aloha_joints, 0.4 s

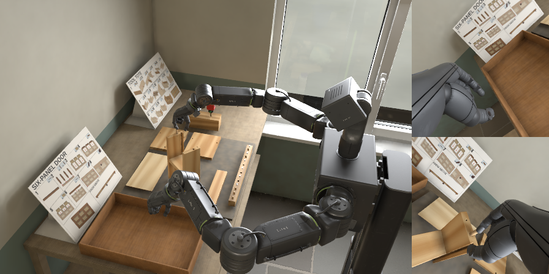R joints 89 38 -81 62 -110 62 -154, 708 -279 1117, 0 0 -100, 100 0 0, 13, tips 13 21 104, 13 58 105, 5 36 62, -8 34 56, -18 33 50. L joints 91 46 -88 95 62 -69 53, 617 202 1103, 0 1 -100, -100 0 0, 14, tips 13 -21 104, 13 -58 106, 5 -36 63, -9 -34 56, -18 -33 50. Torso joints 806. Base. Camera 202 1109 2134, 22 -78 -58, -96 -28 2
[1.587, 0.810, -1.544, 1.658, 1.078, -1.198, 0.933, 0.17, 0.013, -0.021, 0.104, 0.013, -0.058, 0.106, 0.005, -0.036, 0.063, -0.009, -0.034, 0.056, -0.018, -0.033, 0.050, 1.549, 0.668, -1.419, 1.077, -1.926, 1.089, -2.688, 0.16, 0.013, 0.021, 0.104, 0.013, 0.058, 0.105, 0.005, 0.036, 0.062, -0.008, 0.034, 0.056, -0.018, 0.033, 0.050, 0.806, 0.000, 0.000, 0.000]

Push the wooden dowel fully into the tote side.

[1.587, 0.806, -1.544, 1.650, 1.079, -1.197, 0.930, 0.17, 0.013, -0.021, 0.104, 0.013, -0.058, 0.106, 0.005, -0.036, 0.063, -0.009, -0.034, 0.055, -0.018, -0.033, 0.050, 1.527, 0.665, -1.425, 1.067, -1.931, 1.066, -2.688, 0.16, 0.013, 0.021, 0.104, 0.012, 0.058, 0.105, 0.005, 0.036, 0.062, -0.008, 0.034, 0.055, -0.018, 0.033, 0.050, 0.805, 0.000, 0.000, 0.000]
